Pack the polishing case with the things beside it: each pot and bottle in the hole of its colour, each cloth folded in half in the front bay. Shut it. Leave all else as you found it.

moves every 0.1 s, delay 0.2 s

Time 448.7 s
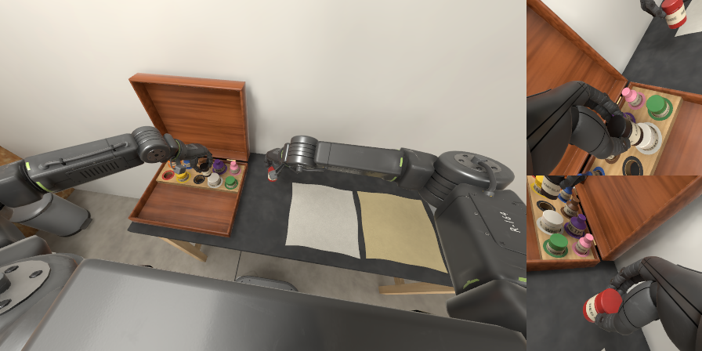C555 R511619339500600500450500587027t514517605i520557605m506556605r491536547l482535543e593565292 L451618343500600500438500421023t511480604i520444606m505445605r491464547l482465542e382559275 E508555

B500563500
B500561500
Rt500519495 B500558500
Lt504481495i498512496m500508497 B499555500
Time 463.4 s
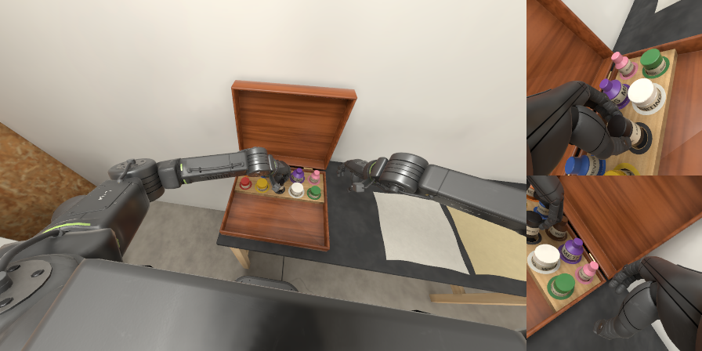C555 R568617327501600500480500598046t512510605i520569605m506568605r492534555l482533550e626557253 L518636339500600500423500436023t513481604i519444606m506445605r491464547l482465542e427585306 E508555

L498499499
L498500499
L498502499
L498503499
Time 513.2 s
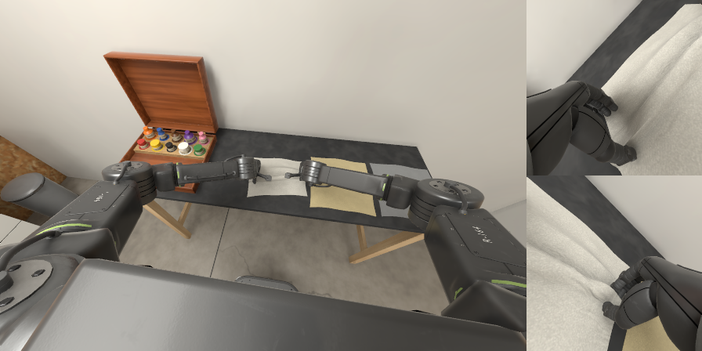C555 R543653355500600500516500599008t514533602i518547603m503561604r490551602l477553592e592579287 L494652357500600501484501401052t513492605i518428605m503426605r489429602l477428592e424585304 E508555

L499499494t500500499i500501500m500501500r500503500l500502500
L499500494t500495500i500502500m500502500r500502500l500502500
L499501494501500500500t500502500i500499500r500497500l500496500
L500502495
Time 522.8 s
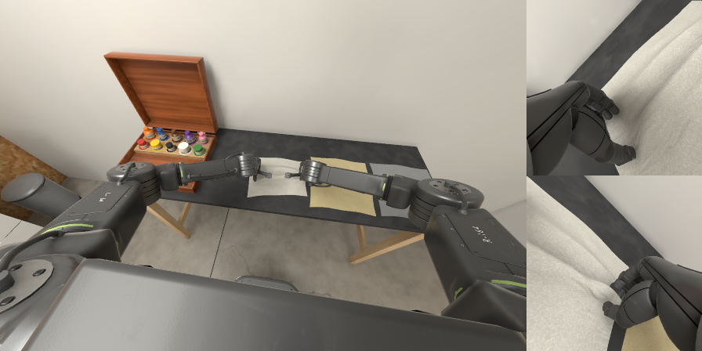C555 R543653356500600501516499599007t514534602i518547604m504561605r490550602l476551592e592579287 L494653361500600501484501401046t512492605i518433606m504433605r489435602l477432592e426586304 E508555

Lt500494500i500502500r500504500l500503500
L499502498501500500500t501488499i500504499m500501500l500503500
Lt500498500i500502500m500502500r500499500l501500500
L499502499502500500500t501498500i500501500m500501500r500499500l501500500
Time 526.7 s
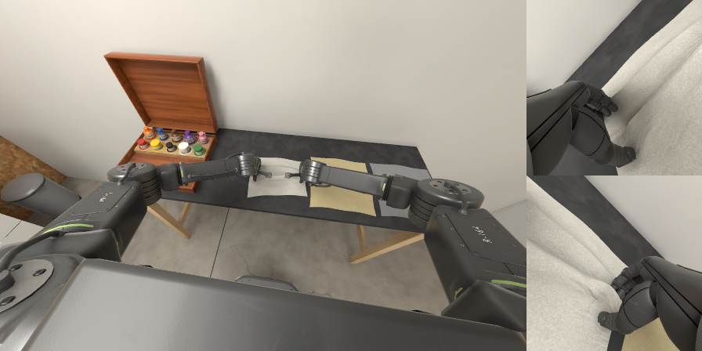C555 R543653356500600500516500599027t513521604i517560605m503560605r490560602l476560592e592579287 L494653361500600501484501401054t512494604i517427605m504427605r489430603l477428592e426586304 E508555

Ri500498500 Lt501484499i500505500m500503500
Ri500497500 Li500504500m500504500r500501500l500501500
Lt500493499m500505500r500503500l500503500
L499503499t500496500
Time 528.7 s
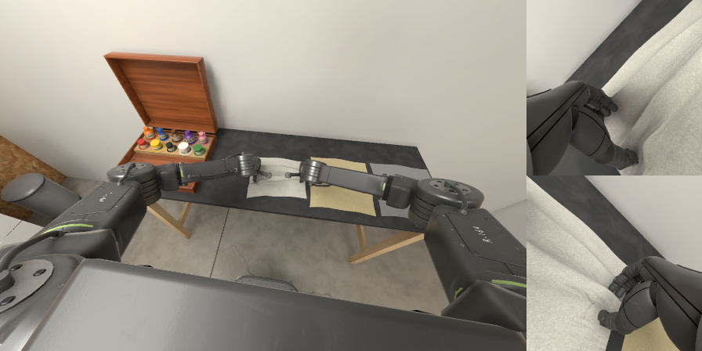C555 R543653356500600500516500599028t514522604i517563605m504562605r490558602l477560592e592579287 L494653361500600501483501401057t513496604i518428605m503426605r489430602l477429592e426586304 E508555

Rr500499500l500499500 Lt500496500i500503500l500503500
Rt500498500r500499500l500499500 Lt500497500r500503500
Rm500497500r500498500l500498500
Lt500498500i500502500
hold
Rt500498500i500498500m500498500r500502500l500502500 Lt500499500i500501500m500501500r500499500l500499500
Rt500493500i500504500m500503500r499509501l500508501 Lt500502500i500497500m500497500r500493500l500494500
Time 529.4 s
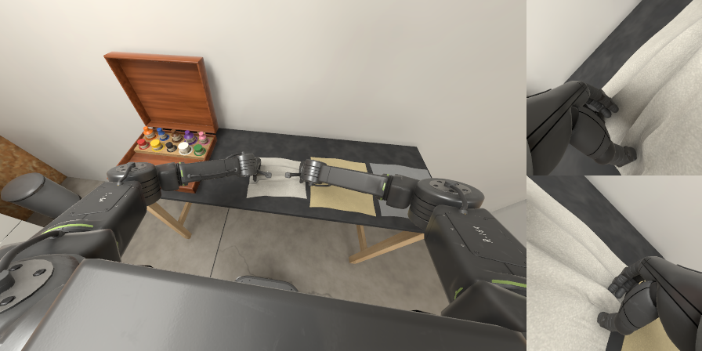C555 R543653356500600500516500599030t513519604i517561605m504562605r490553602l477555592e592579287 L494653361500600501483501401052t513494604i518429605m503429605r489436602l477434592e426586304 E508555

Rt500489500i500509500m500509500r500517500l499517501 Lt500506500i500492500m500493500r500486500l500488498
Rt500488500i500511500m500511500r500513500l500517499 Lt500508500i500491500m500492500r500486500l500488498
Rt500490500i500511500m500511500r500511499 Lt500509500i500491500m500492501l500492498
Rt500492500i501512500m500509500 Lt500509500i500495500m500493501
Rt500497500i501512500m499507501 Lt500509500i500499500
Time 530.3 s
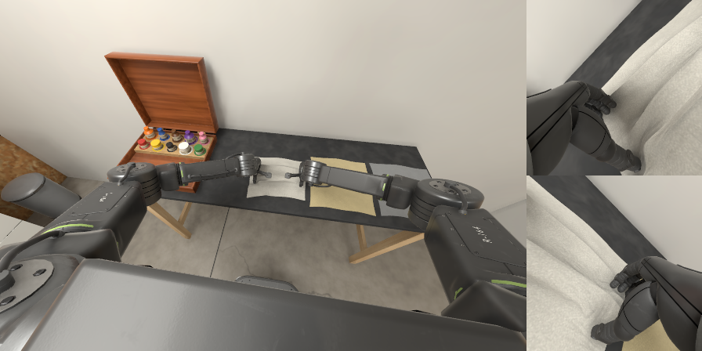C555 R543653355500600500516500599055t513504604i518571605m503573605r489573602l477572592e593579288 L494653361500600501484501401070t513504605i518420606m504422605r489420603l476419589e426586305 E508555

Rt500505500i500497500m500498501r500494500l500497499 L500503500t500488502i500505501m500504501
Rt501510500i500493500m500497500 Lt500491501m500504500
Rt501511500i500493500m500497500 Lt500494500i500501500r500502500l500502501
R501502499i500493500m500497500r500498500l499499499 L500504499t500497500m500502500
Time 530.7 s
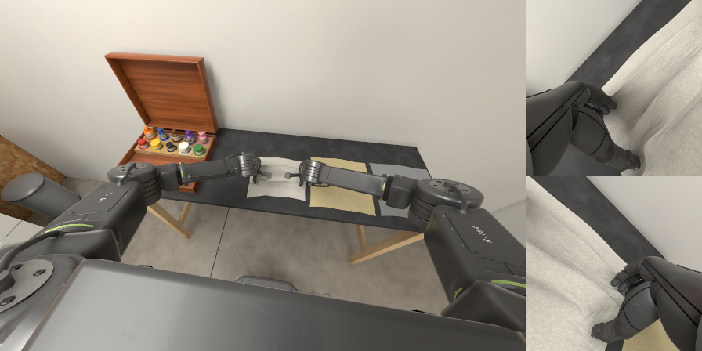C555 R543653356500600500516500599056t512505605i517573605m503574605r489571602l478571593e592579288 L494653361500600501484501401066t513501605i518423606m504423605r489426603l477424591e426586305 E508555

Rt500507500i500495500r500498500 Lt500499500i500499499
Rt500504499m500497500r500497500l500498500 L500503499m500502500r500501500l500502500
Rm500497500r500497500l500497500
Rt500501500i500496500r500497500 Lr500501500
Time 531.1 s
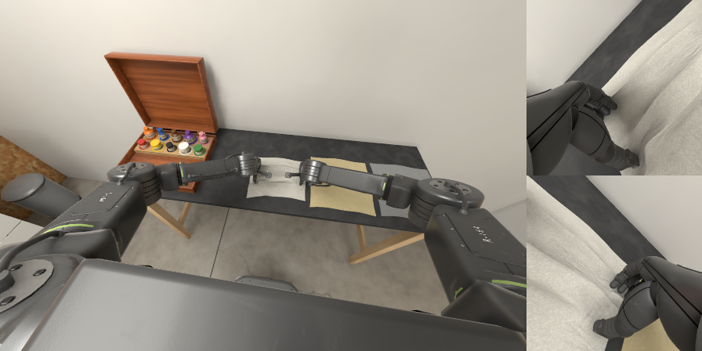C555 R543653355500600500516500599048t513510605i518570605m503571605r489567602l477568591e593579287 L494653361500600501484501401064t513500605i518423606m504424605r489428603l477426592e426586305 E508555

Ri500496500m500497500r500497500l500497500 Lt500499500m500502501
hold
Rl500498500
R500503498r500499500
R500501498t500504499i500494499m500497500 L500502498t500494500i500503500m500503500r500501500
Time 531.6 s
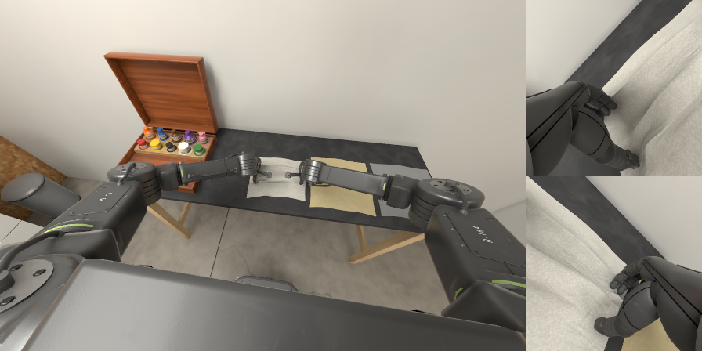C555 R543653355500600500516500599044t513513605i518569605m503569605r489562602l477564591e593579287 L494653361500600501484501401064t513500605i518422605m503424605r489429603l477428592e426586304 E508555

R500499498t500512498i500490499m500495500r500499500 L500500498t501485501i500507501m500505500
R500495498t501520496i500486498m500492499r500499500l500499500 L500495498t501477499i500512500m500508499l500501500
R500488499t501520495i499488498m500490499r500497500l500497500 L500488499t501476498i500511500m500509500r500502500l500502500
R500482500t501515496i499490498m500491499r500495500l500495500 L500482500t501479497i500510499m500508500r500504500l500504500
R500478500t501509497i500492498m500492499r500494500l500494500 L500478500t501484495i500513498m500513499r500510500l500509500
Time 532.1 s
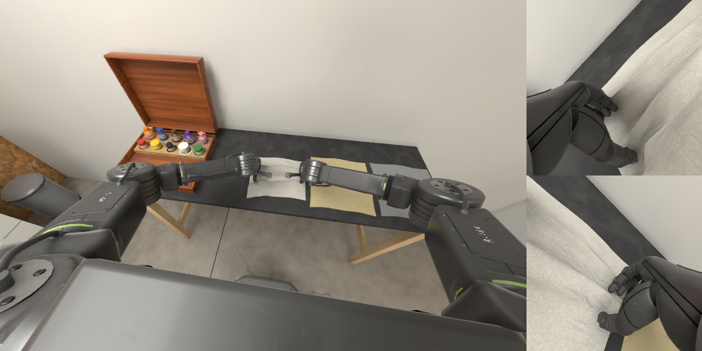C555 R543653355500600499516501599026t513523603i518559604m503565605r489561602l477563591e593578287 L494653361500600500484500401050t513491605i518429606m503429605r489429603l477428592e426586304 E508555

R500478502t501506498i500493499m500494499r500494500l500494500 L500478502t499505501i500502500m500501501r500502500l500501500
Rt498487506i501505503m500500502r500498500l500498500 L500484502t499505503i500503501m500503501r500505499l500503500
R500491502t498491505i500503503m500498502r500495500l500495500 Lt499505503i500502501m500503501r500506499l500503500
Rt499494504i500501502r500495500 Lt500499501i500505500r500506500l500503500
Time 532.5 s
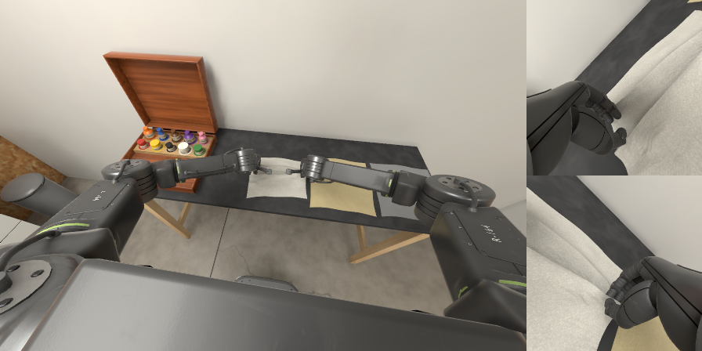C555 R543647355500600499516501599002t514537599i517549603m503554603r489555602l476556591e594576287 L494647361500600500484500401017t514470602i518443604m503440604r489436603l477435592e424584305 E508555

Rt500502501i500496500m500495500r500495500l501495500 Lt500496500i500506500m500505500r500505500l500503500
Ri500495500m500495500 Lt500496500i500505500m500505500r500505500l500504500
R500500498t500504499i500497500m500499500 Lt500496500i500505500m500505500r500505500
R500504498t500501500m500498500l500499500e499505501 L500504499t500496500i500505500m500505500r500505500l500504500e501504500
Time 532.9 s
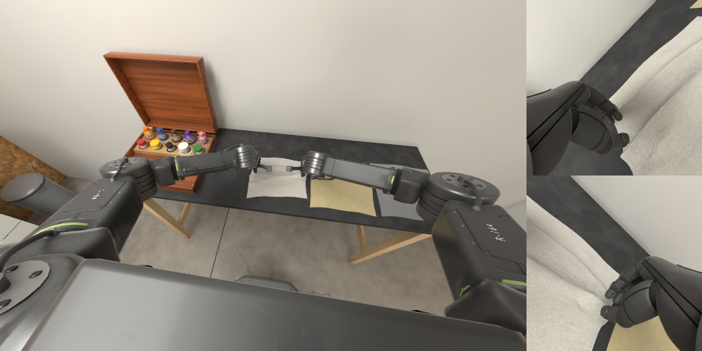C555 R543645356500600499516501599009t513529604i517550605m503552605r489549602l477551591e595574287 L494645361500600500484500401018t513475605i518446605m503443605r489442602l477437592e424583305 E508555

R500511499m500498500e499512501 L500511499m500505500r500505500l500505500e501512500
R500521499e498521501 L500521499t500497499i500502499m500501499r500505500l500507500e502521500
R500529499e497528501 L500529499t501488496i499507498m500503499r500504500l500508500e502528500
R500534499e497532500 L500534499t500499500i500501500m500501500l500504500e503531499
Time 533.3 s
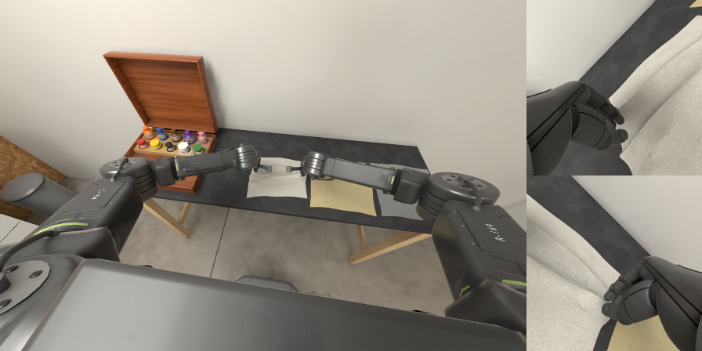C555 R543645356500600499516501599004t513532604i517548605m503549605r489548602l477549591e595575287 L494645362500600500484500401007t513470605i518452606m503449606r489448602l477443592e424583305 E508555

R500532499e498531500 L500532499t500494498i500504499m500503499l500503500e502530500
R500531499e498531500 L500530499t501489495i500507497m500504498r500505500l500506500e501530500
R501540499e497534500 L500539499m500503499r500505500e502533499
R501546500e498535499 L500544499t501492497e501534499
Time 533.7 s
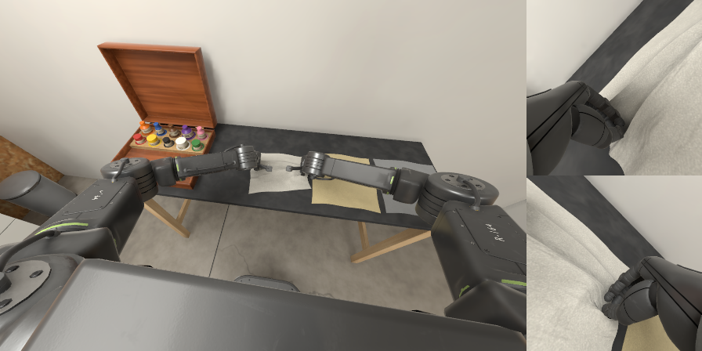C555 R543644357500600500516500599003t512532604i517547605m503548605r489548602l477549591e595575289 L495645363501600501484502401000t513465603i517455604m503452604r489452602l476449592e425583306 E508555

R501505508499500500500t501497501i501499500m500499500 L501505507499500500500i500506499
Rt501497501
R501505505
Lr500501500l501501500
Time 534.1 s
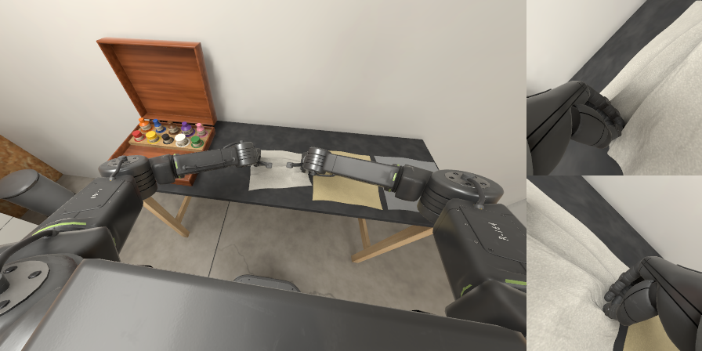C554 R543641359500600501516499599002t512532604i517547605m503547605r489548602l477549591e595573291 L495641365501600503484503401000t512462602i518456603m503454603r489457602l476455592e424582309 E508555

Rt502501500 Lt503490496m500501500
Ri500503501 L500505503t503493497i499502499m500500501
R501504501t502502500 L500504503t502496499i499501500m500499501
Rt503502500i500504501 L500503502t502498500i500499500
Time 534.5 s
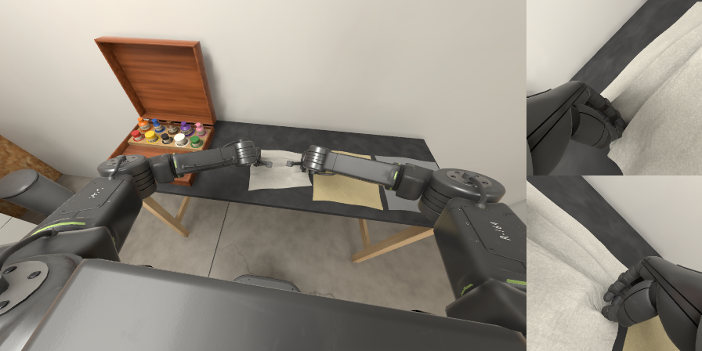C555 R543640358500600501516499599005t512529605i518546605m503547605r489548602l477549591e595573290 L495641365502600503484503401000t511464603i518458604m503455604r489458602l477456592e424582307 E508555

R501503501t503503500 L500502502t502499500m500498501
Lt502500500i500499500m500498501l500501500
R500502500t503504500 L500502501
R500502500 Lt502500501i500499501
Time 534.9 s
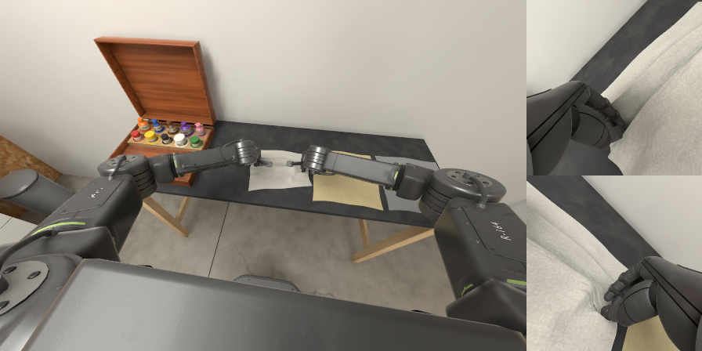C555 R543640358500600500516500599006t512529605i518547605m503547605r489548602l477549591e595573289 L495641364501600502484503401000t511466603i518456604m503454604r489458602l477456592e424582307 E508555

Rt503505499i500499500 L500501500
Rt503506499
R500502500t503506498 Lr500501500
R500501500 Li500501500l500501500
Rt502506498
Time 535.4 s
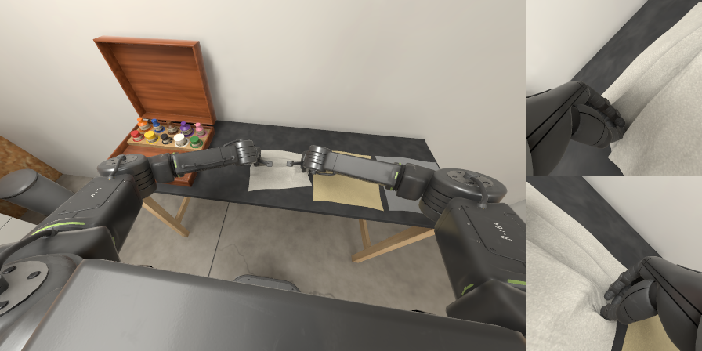C555 R543640358500600500516500599006t512529606i518548606m503547605r489548602l477549591e595572289 L495640364501600502484503401000t511466604i517455605m503453605r489458602l477457592e424581307 E508555

Ri500499500 Lr500501500
Lt501501500i500498500m500501500r500499500l500499500
Lt501502500i500497500m500499500r500494500l500493500
R500499499t499501500 L500499499t502503500
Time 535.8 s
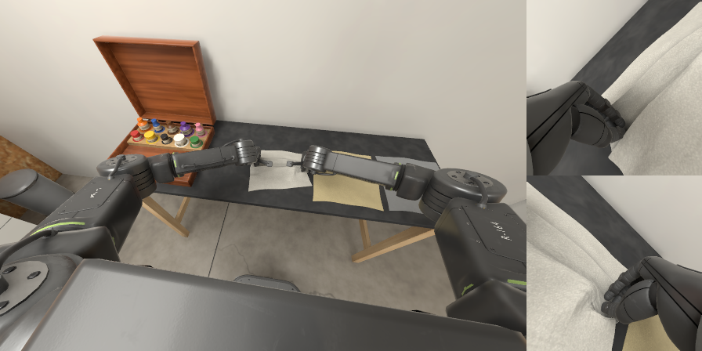C555 R543640358500600500516500599001t514534604i518548606m503547605r489548602l477549591e595572288 L495640364501600502484503401000t511467604i517456605m503453605r489459602l477458592e424581306 E508555

Rt499500500 Lm500499500r500495500
L500499499
R500500499t499499500
Lt501502500
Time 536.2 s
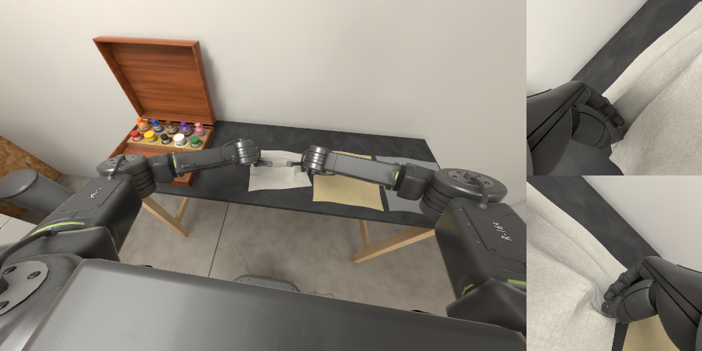C555 R543640357500600500516500599001t514534604i518548606m503547605r489548602l477549591e595572288 L495640364501600502484503401003t512468604i518453605m503452605r489453602l477452592e424581306 E508555

R500500499t498499500
R500500501t498498500 L500500501t499500500
R500501503 L500501502t499499500
R501502504 L501502504
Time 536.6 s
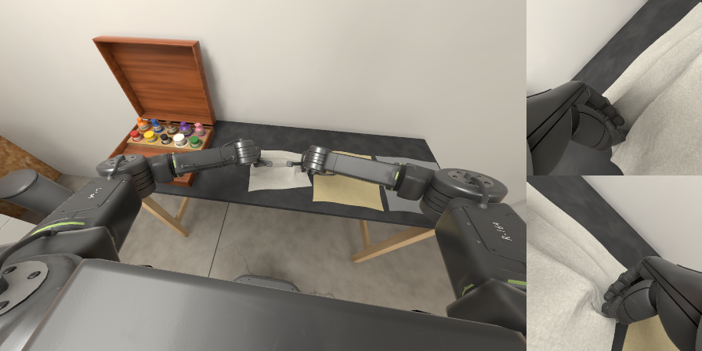C555 R543640357500600501516500599002t513533604i518548606m503547605r489548602l477549591e595572288 L495640364501600502484503401005t514470604i518453605m503452605r489452602l477451592e423581306 E508555

R501501505t499499500 L501503504t499498500
R501501505 L501503505
R501502506 L500502506t500496499
R501502507 L500502506t500494499
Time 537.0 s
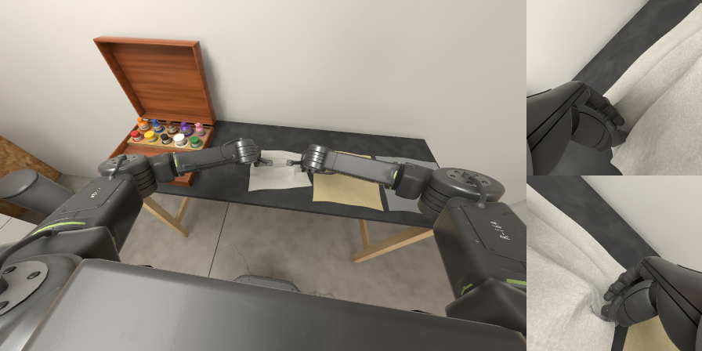C555 R543640359500600500516500599005t512530604i518547606m503547605r489548602l477549591e595572289 L495640365502600503484503401007t512472605i518453605m503452605r489452602l477451592e424581307 E508555

R501502507t500502500 L500502507t500492498
R502502507t500504500 L500502507t501491498
R501502506t500505499 L500501506t501491498
R502502506 L500501506
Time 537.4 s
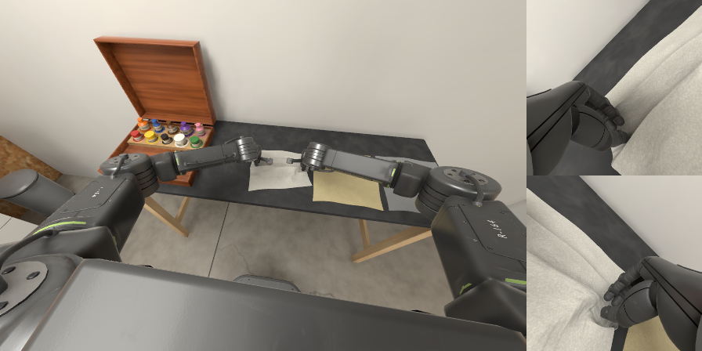C555 R543640361500600500516500599007t512527605i518547606m503547605r489548602l477549591e594572290 L495640367501600502484502401007t512472605i518453605m503452605r489452602l477451592e425581307 E508555

R502501506t501507498 L501501505t500495499
R502501507t502508498 L501501505
R501501506t502507499 L501501505t500499500
R501500506t501505499 L501501505t500499500
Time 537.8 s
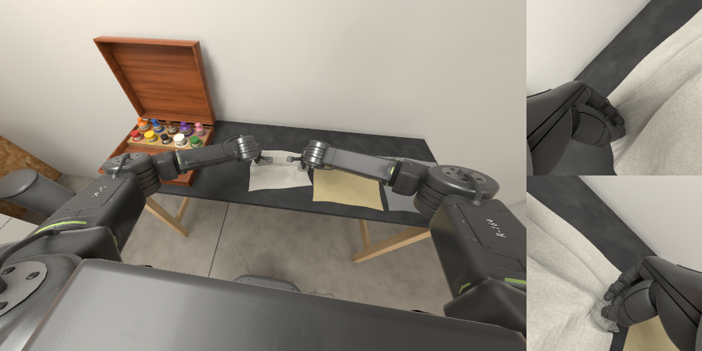C555 R543640363500600500516500599005t512530605i518547606m503547605r489548602l477549591e593572290 L495640369501600502484503401000t513465604i517454605m503453605r489452602l477451592e426581307 E508555

R501500505 L500501505t500499500
R500500506 L500501505t500499499
R500501506t501500500 L500501505
R500501506t500499500 L500502505t501498499
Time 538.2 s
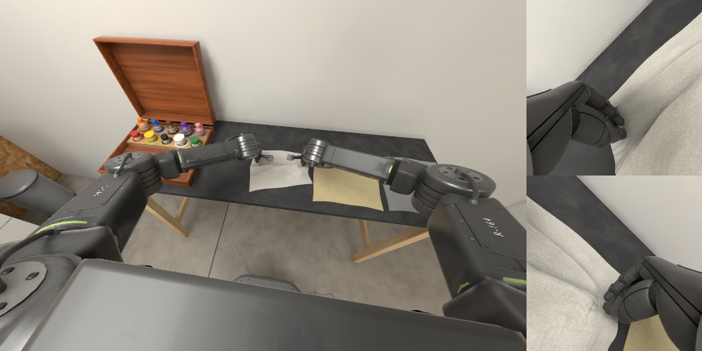C555 R544640365500600500516500599000t513535604i518547606m503547605r489548602l477549591e592572291 L496640370501600502484503401003t512468605i518453605m503452605r489452602l477451592e427581308 E508555

R501502505t500498500 L500501505
R501502505 L500501505
R501502506t501499500 L500501506t501496499
R501502506 L501501506
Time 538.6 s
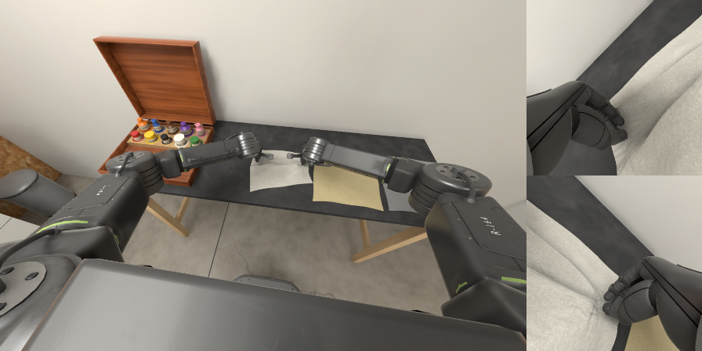C555 R544640367500600501516500599002t513532604i518547606m503547605r489548602l477549591e591572292 L496640372501600502484502401005t513470605i518453605m503452605r489452602l477451592e428581308 E508555

R501501506 L501501506
R501502506 L501501506
R501501506 L501501505t500496499
R501502506t500503500 L500501505
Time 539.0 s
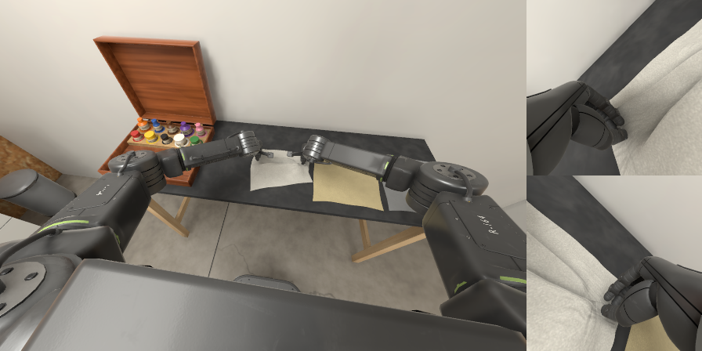C555 R544640368500600500516500599005t513530604i518547606m503547605r489548602l477549591e590572292 L496640374501600502484503401004t513470605i518453605m503452605r489452602l477451592e429581309 E508555

R502502506 L500501505
R502501505 L500501506t500495499
R502502506 L500501506
R501502506t500504499 L501501506
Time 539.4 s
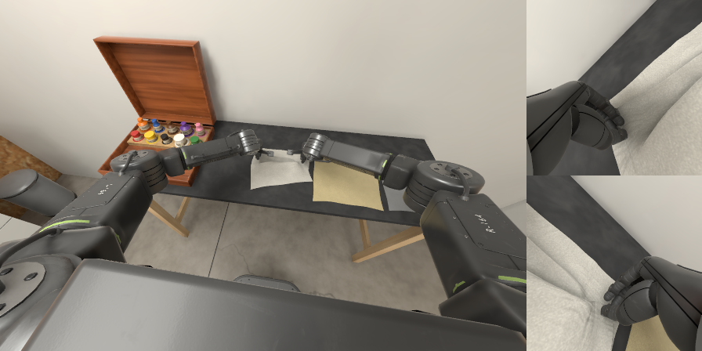C555 R544640370500600500516500599005t513530605i518547606m503547605r489548602l477549591e588572293 L496640375501600502484502401004t513469605i518453605m503452605r489452602l477451592e430581309 E508555

R501502506 L501501506
R501501506 L501501506
R501501506 L500501506
R501501506 L500501505
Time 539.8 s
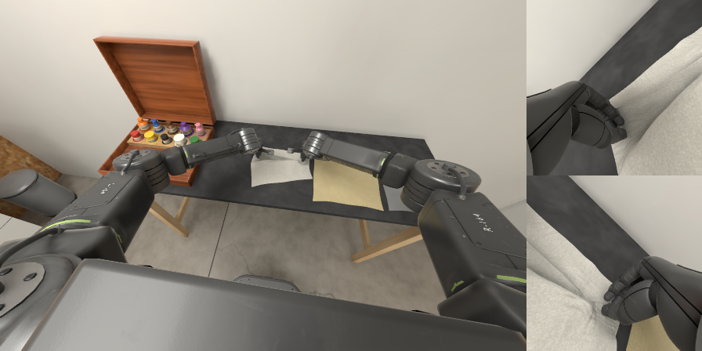C555 R544640372500600500516500599004t512531605i518547606m503547605r489548602l477549591e587572294 L497640377501600502484502401003t512468605i518453605m503452605r489452602l477451592e431580310 E508555

R501501505 L500501505t501497499
hold
hold
Lt500498499
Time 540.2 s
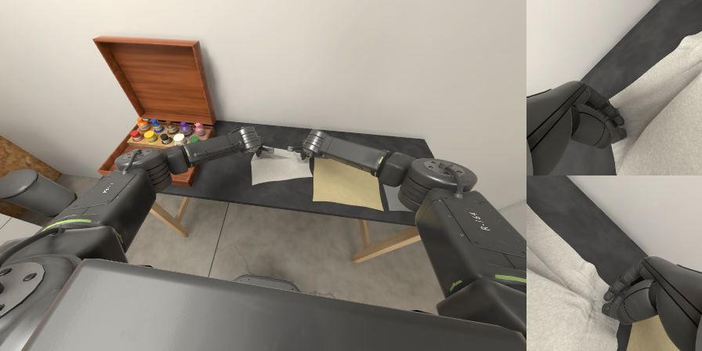C555 R545640374500600500516500599002t512532604i518547606m503547605r489548602l477549591e586572294 L497640378501600502484503401003t513468604i518453605m503452605r489452602l477451592e432580310 E508555

R500501500
hold
Rt501501500
Lt500499499
Lt500499500i500499500
L500500500
Rt501501499
R500499499 L500498500
R500495499 L500495500t500499500
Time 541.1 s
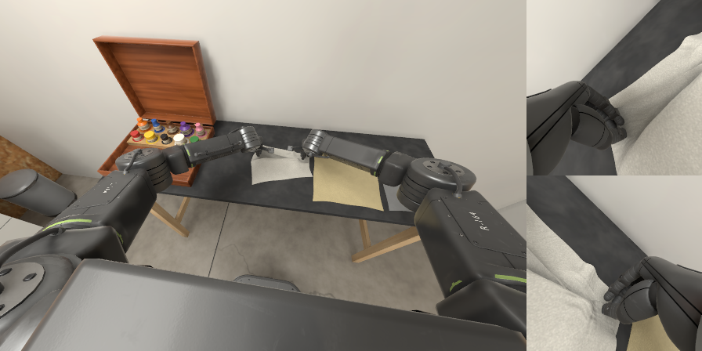C555 R545640374500600500516500599003t513532605i518547606m503547605r489548602l477549591e586572294 L497640379501600502484503401003t513468604i518452605m503452605r489452602l477451592e433580310 E508555

R500488499t501500500 L500487499t500499500
R501480499t500499500 L500480498t500501500
R502474497 L498474496
R505473495t499499501 L497473494
R508475491 L495474490
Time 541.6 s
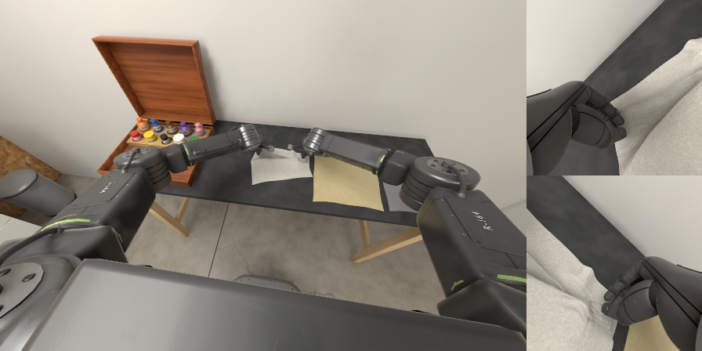C555 R545638374500600500516500599002t513532604i518547606m503547605r489548602l477549591e587570293 L497638378501600502484503401002t513467604i518452605m503452605r489452602l477451592e432579309 E508555

R512477489 L493477487499500500500
R516481486 L491480483
R518482485 L490482480498500501500
R518484484 L489484479
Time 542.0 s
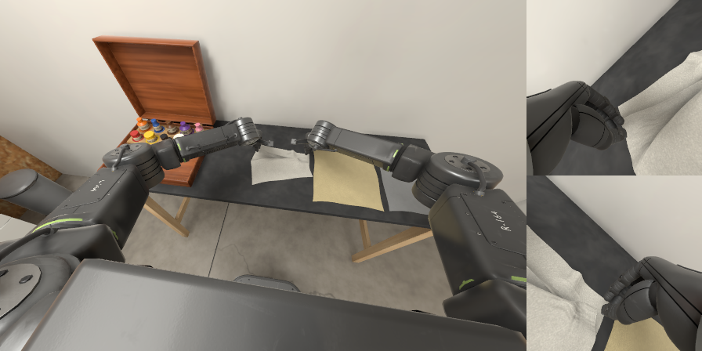C555 R547630372500600501516499599003t513531605i518547606m503547605r489548602l477549591e591566292 L496630376501600503484503401003t513468604i518452605m503452605r489452602l477451592e428576310 E508555

R518485483 L489484479
R517486484 L489486481e484491497
R516487486 L490487482499500501500e486491497
R513490489 L492490486
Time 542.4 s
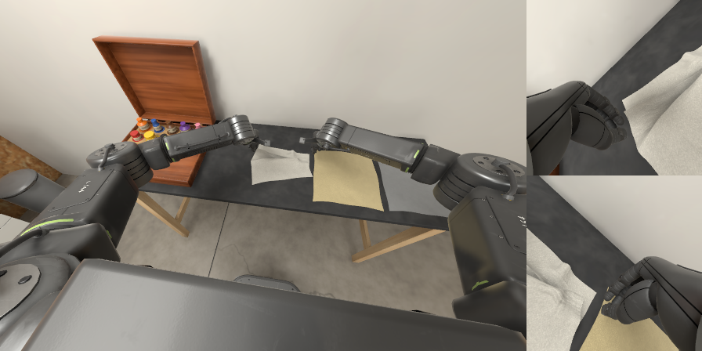C555 R552625368500600501516499599003t513531605i518547606m503547605r489548602l477549591e598563289 L492625370501600501484501401003t513468604i518452605m503452605r489452602l477451592e422575308 E508555

R509493492499500499500 L495493489
R505496495 L497496493
hold
R501499498500500500500
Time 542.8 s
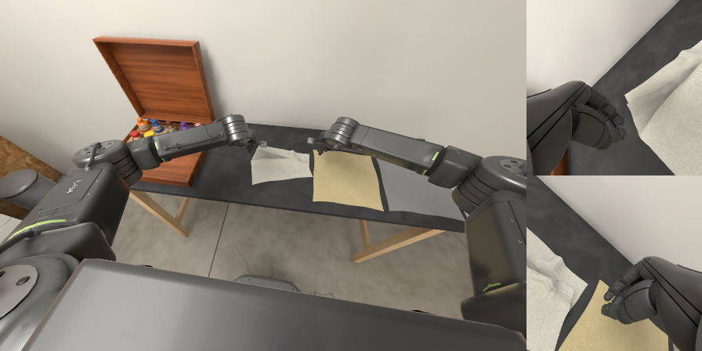C555 R557621364500600501516499599003t513531605i518547606m503547605r489548602l477549591e603561286 L490621366500600501484501401003t513468604i518452605m503452605r489452602l477451592e418572307 E508555

hold
L500499499
hold
Rt500499500i500501500m500501500r500501500l500501500 Lt500504500i500497500m500497500r500497500l500496500
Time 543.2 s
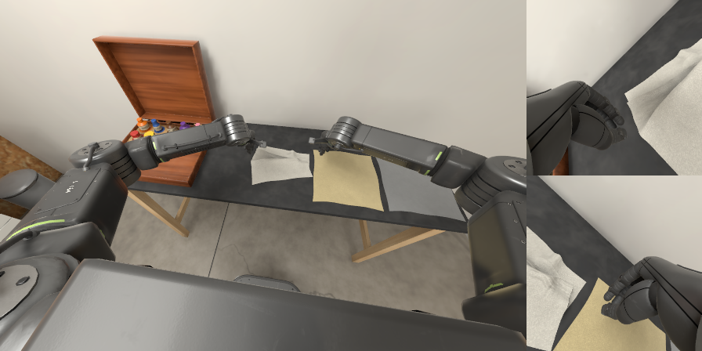C555 R557621364500600500516500599003t513531605i518547606m503547605r489548602l477549591e604561285 L489621365500600500484500401003t513468604i518452605m503452605r489452602l477451592e417572307 E508555

R498501501499500500500t500493500i500507500m500507500r500506500l500507500 L501501497501500500500t500509500i500492500m500492500r500491500l500494500
R495503503498500500500t500488500i500512500m500513500r500511500l500510500 L502503493502500499500t500514500i500487500m500487500r500490500l500490500
R489507507495500501500t500486500i500514500m500514500l500510501 L505508486505500499500t500513500i500488500m500488500r500487500l499487500
R484511510492500501500r500510500l500510500 L508512479507500499500i500492500l500491500
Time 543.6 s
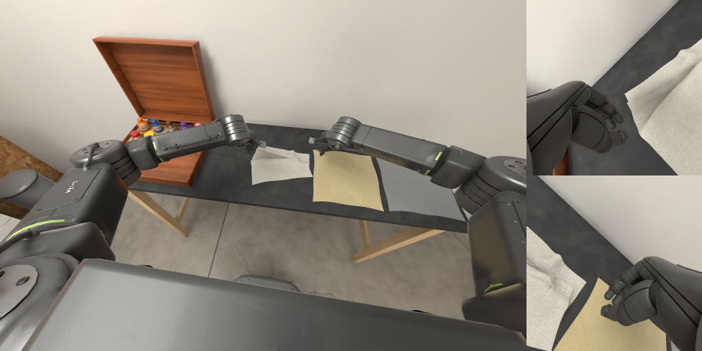C555 R557621364500600500516500599011t512528605i518551606m503551605r489552602l477553592e604561285 L489621365500600501484501401014t513474604i518447605m503447605r489447602l477446592e417572307 E508555

R480515513490500502500 L511516474509501498500r500495500l500494499
R480517515490500502500 L512517472510501498500
R481520514491500502500 L511520473509500498500
R484522513493500501500 L510522475508500498500
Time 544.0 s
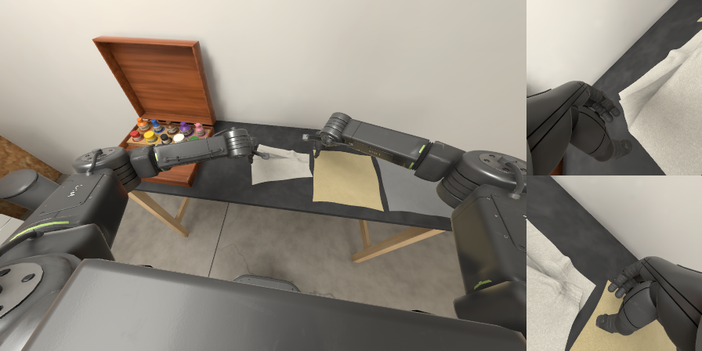C555 R553625367499600491516509598034t512516605i518563606m503563605r489563602l477565592e598562289 L492625359501600508484508402035t513484604i518437605m503437605r489437602l477435592e417576305 E508555

R488523510495500501500 L508524481
R493522507 L506524487503500499500
R496518504 L503520492
R498514501 L502515495501500500500e503506499
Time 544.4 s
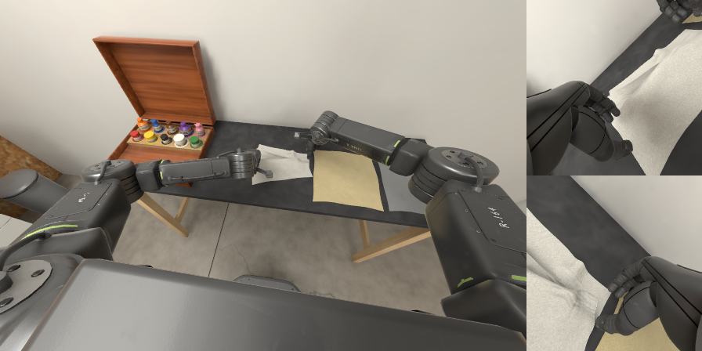C555 R548632371497599483516517597035t512516605i518563606m503563605r489564602l477565592e588565295 L495632353503599516484516403035t513485604i518437605m503437605r489437602l476434591e417582302 E508555

R499508500
L500504498
hold
hold
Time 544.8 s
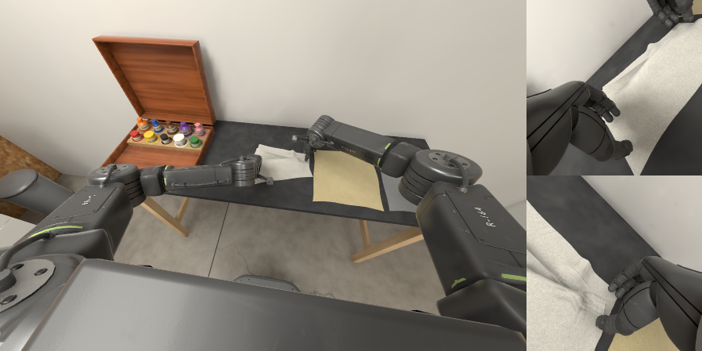C555 R547636372497598483516518597035t512516605i518563606m503563605r489564602l477565592e585567295 L496636351503598517484517403035t513485604i518437605m503437605r489437602l476434591e418584301 E508555

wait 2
L500500499
R500500498 L500501499
R500501498
R500502498 L501502499
R500502499
